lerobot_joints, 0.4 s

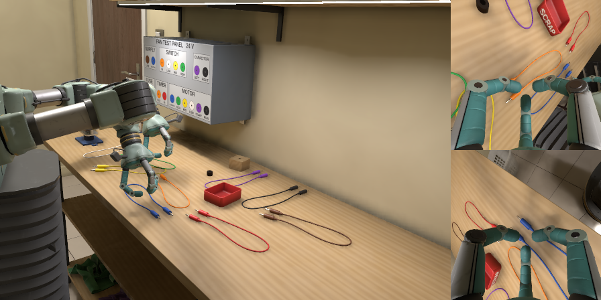R joints 105 3 -112 101 140 -129 34, 459 -85 57, 16 -58 -80, -22 77 -60, 23, tips 0 -20 133, 17 10 132, -17 10 132. L joints 87 45 -83 93 -94 74 -53, 568 136 86, 15 -58 -80, 19 -77 60, 20, tips 0 20 131, 14 -8 131, -14 -8 131. Torso joints 240. Base. Camera 240 -1091 533, 39 86 -31, 92 -40 5
{"right_j1.pos": 105.3, "right_j2.pos": 3.3, "right_j3.pos": -112.0, "right_j4.pos": 100.9, "right_j5.pos": 140.0, "right_j6.pos": -129.0, "right_j7.pos": 33.7, "right_grip.pos": 16, "right_thumb_x.pos": 0.0, "right_thumb_y.pos": -20.0, "right_thumb_z.pos": 132.5, "right_index_x.pos": 17.0, "right_index_y.pos": 9.5, "right_index_z.pos": 132.1, "right_middle_x.pos": -17.0, "right_middle_y.pos": 9.5, "right_middle_z.pos": 132.1, "left_j1.pos": 87.1, "left_j2.pos": 45.3, "left_j3.pos": -83.0, "left_j4.pos": 92.6, "left_j5.pos": -93.7, "left_j6.pos": 73.8, "left_j7.pos": -53.3, "left_grip.pos": 14, "left_thumb_x.pos": 0.0, "left_thumb_y.pos": 20.2, "left_thumb_z.pos": 131.4, "left_index_x.pos": 14.4, "left_index_y.pos": -8.3, "left_index_z.pos": 131.2, "left_middle_x.pos": -14.4, "left_middle_y.pos": -8.3, "left_middle_z.pos": 131.2, "t1.pos": 239.9, "forward.pos": 0.0, "left.pos": 0.0, "turn_left.pos": 0.0}

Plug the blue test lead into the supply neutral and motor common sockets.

{"right_j1.pos": 105.5, "right_j2.pos": 3.4, "right_j3.pos": -112.0, "right_j4.pos": 101.1, "right_j5.pos": 140.1, "right_j6.pos": -129.0, "right_j7.pos": 33.7, "right_grip.pos": 17, "right_thumb_x.pos": 0.0, "right_thumb_y.pos": -20.0, "right_thumb_z.pos": 132.0, "right_index_x.pos": 17.5, "right_index_y.pos": 9.7, "right_index_z.pos": 132.2, "right_middle_x.pos": -17.5, "right_middle_y.pos": 9.7, "right_middle_z.pos": 132.2, "left_j1.pos": 87.2, "left_j2.pos": 45.3, "left_j3.pos": -83.0, "left_j4.pos": 92.9, "left_j5.pos": -93.8, "left_j6.pos": 73.9, "left_j7.pos": -52.9, "left_grip.pos": 17, "left_thumb_x.pos": 0.0, "left_thumb_y.pos": 20.7, "left_thumb_z.pos": 132.2, "left_index_x.pos": 17.8, "left_index_y.pos": -10.0, "left_index_z.pos": 132.9, "left_middle_x.pos": -17.7, "left_middle_y.pos": -10.0, "left_middle_z.pos": 132.9, "t1.pos": 239.9, "forward.pos": 0.0, "left.pos": 0.1, "turn_left.pos": 0.0}
